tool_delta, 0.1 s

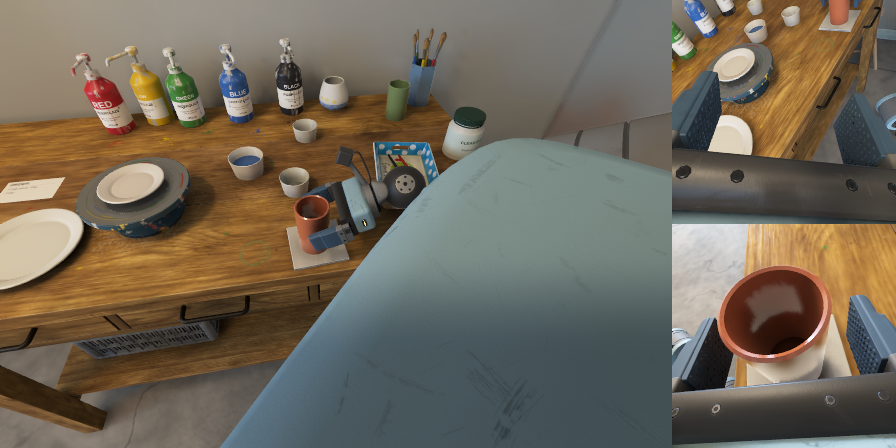R -40 424 400, -93 31 -17, -18 0 98, 94. L -502 234 150, 69 21 70, 58 43 -69, 94. Camera 497, 0 74 68, 100 0 0

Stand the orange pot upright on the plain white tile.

R501500496500499500500 L500500500
